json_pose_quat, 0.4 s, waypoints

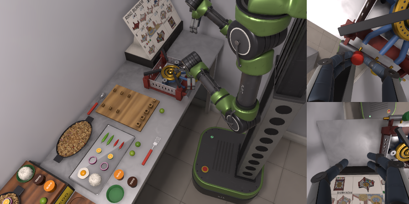R 361 -360 1069, 4 -2 -100, 13 99 -1, 44, tips 0 -32 145, 12 30 146, -12 30 147. L 312 -35 950, -3 5 -100, 27 -96 -6, 23, tips 0 21 145, 12 -19 146, -12 -20 146. Base. Camera 134 847 2011, 26 -54 -80, -95 -31 -9
{"right": {"position": [0.361, -0.360, 1.069], "rotation": [0.022, 0.065, 0.998, -0.006], "gripper": 0.044, "thumb": [0.000, -0.032, 0.145], "index": [0.012, 0.030, 0.146], "middle": [-0.012, 0.030, 0.147]}, "left": {"position": [0.312, -0.035, 0.950], "rotation": [0.028, -0.990, -0.136, 0.011], "gripper": 0.023, "thumb": [0.000, 0.021, 0.145], "index": [0.012, -0.019, 0.146], "middle": [-0.012, -0.020, 0.146]}, "base": [0.000, 0.000, 0.000]}

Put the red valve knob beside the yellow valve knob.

{"right": {"middle": [-0.012, 0.031, 0.146]}, "left": {"position": [0.312, -0.036, 0.961], "rotation": [0.028, -0.990, -0.136, 0.009], "gripper": 0.030, "thumb": [0.000, 0.025, 0.145], "index": [0.012, -0.024, 0.147], "middle": [-0.012, -0.024, 0.147]}}
